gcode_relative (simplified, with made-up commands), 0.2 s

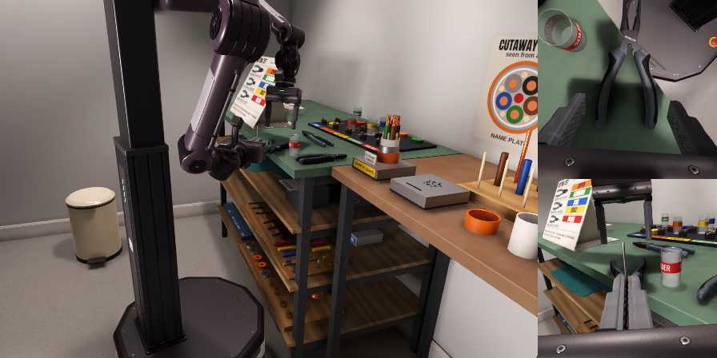R 175 -150 917, 79 61 0, 61 -79 0, 2. L 335 -23 927, -21 -16 -96, -60 80 0, 80. Base. Camera -327 -1039 1187, 49 80 -35, 86 -52 2

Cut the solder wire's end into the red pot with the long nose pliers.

T1 G91 G1 X0.0 Y0.0 Z0.0 A0.0 B0.0 C0.0 S5.3
